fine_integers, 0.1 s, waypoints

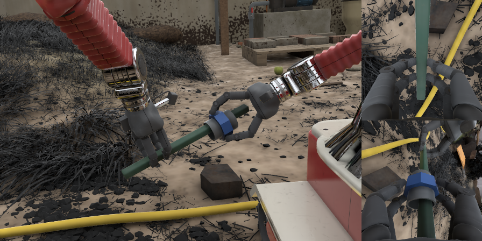R 471 271 178, 3 88 -47, 33 44 84, 61, tips 19 -40 147, 18 38 147, -18 37 147, -18 -39 147. L 392 439 136, 32 -16 -94, -86 -46 -21, 15, tips 18 15 145, 18 -16 145, -18 -16 145, -18 15 145. Camera -361 364 448, 96 1 -29, -1 -100 -7
47074,27052,17787,-4539,-25355,-15238,6118,1883,-3956,14656,1842,3763,14668,-1842,3658,14658,-1842,-3854,14664,39188,43920,13638,-25954,16172,-5561,1509,1847,1493,14483,1842,-1616,14542,-1842,-1589,14528,-1842,1525,14529

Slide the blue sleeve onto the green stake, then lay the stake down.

47095,26948,17848,-4489,-25398,-15300,7578,1883,-4788,14659,1842,4649,14669,-1842,4649,14659,-1842,-4816,14669,39237,43864,13641,-25963,16174,-5599,119,1842,-1353,12815,1842,2311,12148,-1842,2241,12245,-1842,-2307,12185
